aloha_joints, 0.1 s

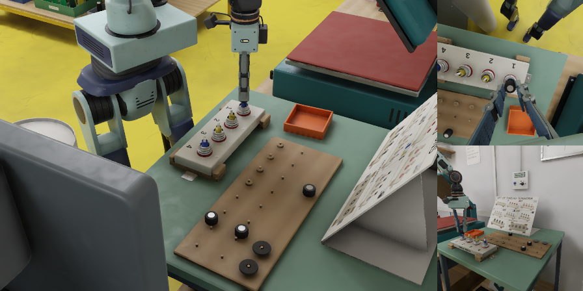R joints -57 24 -50 128 30 40 117, 386 89 105, 0 0 -100, -75 66 0, 25. Torso joints 443. Base. Camera 1208 -640 771, -62 49 -61, 63 78 -1
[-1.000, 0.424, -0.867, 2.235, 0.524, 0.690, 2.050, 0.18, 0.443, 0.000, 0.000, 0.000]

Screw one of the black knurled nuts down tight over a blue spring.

[-1.103, 0.479, -0.991, 2.232, 0.605, 0.728, 2.468, 0.15, 0.443, 0.000, 0.000, 0.000]
